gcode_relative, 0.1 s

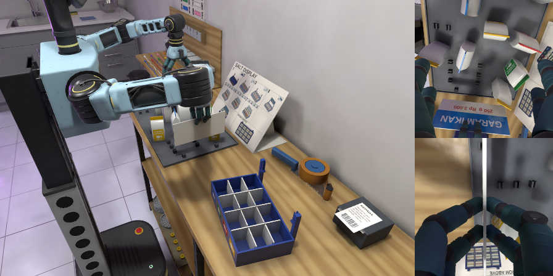R 457 -79 172, 0 6 -100, 0 100 6, 0, tips 19 -5 130, 19 7 131, -19 7 131, -19 -6 131. L 462 158 282, 0 0 -100, 99 13 0, 112, tips 19 66 131, 19 -66 131, -19 -66 131, -19 66 131. Base. Camera 62 -974 768, 35 74 -57, 90 -44 -1

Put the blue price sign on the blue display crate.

T1 G91 G1 X0.0 Y-0.2 Z0.8
